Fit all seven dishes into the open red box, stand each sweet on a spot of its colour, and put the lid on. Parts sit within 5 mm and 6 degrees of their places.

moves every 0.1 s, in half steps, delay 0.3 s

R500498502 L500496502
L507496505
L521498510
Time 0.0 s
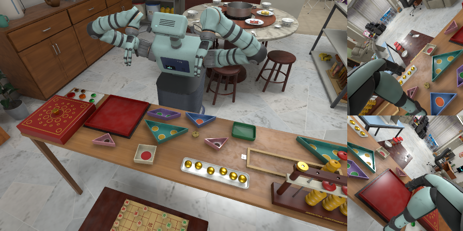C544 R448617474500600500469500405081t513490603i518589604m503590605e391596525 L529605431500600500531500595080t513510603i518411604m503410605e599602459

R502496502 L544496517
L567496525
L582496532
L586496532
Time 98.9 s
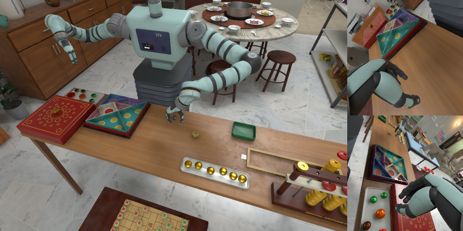C544 R365625486500600501554500416012t513527604i518552605m503552605e361621564 L503659403518598496596481481027t513488605i513434605m505463562e582598429

L579498428497436504500
L579496428497436506500
L579496428495434505500
L577498428495434503500
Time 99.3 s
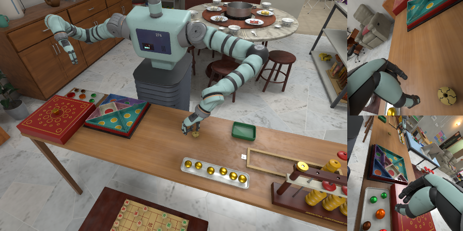C544 R365625486500600501554500416012t513527604i518552605m503552605e360621564 L522659385513599505592487536027t513488605i513434605m505463562e590593437

L577498428493436503500
L577498430493436503500
L577498430494434501500
L575498429494434501500
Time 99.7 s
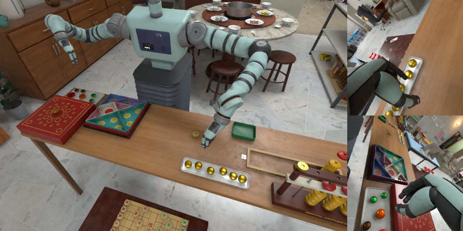C544 R365625486500600501554500416012t513527604i518552605m503552605e360621564 L540658369505600507564491576027t513488605i513434605m505463562e593591440

L575500429492436501500
L568506434492440499500
L560512443494446497500
L544518457494460497500
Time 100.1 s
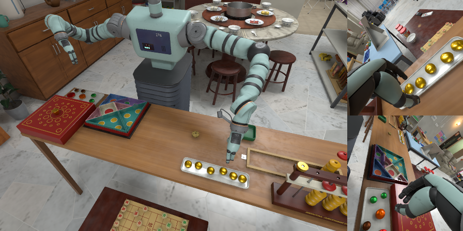C544 R365625486500600501554501416012t513527604i518552605m503552605e360621564 L557658353500600505520495598027t513488605i513434605m505463562e592592438

L529524472496472497500
L514522486498484498500
L503516496
L498508500498500500500
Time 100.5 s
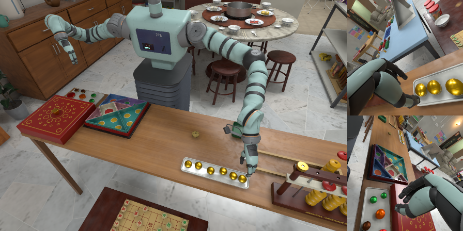C544 R365625486500600501554501416012t513527604i518552605m503552605e360621564 L568661342499600501487499599027t513488605i513434605m505463562e586597433

hold
hold
hold
L500496502
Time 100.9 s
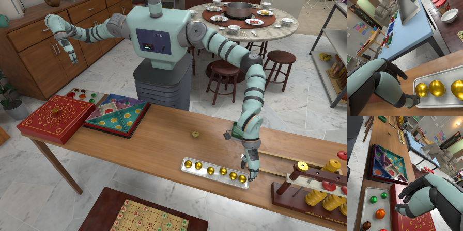C544 R365625486500600501554501416012t513527604i518552605m503552605e360621564 L570665340500600500479500598027t513488605i513434605m505463562e584600432

hold
L499494504
hold
L500496502
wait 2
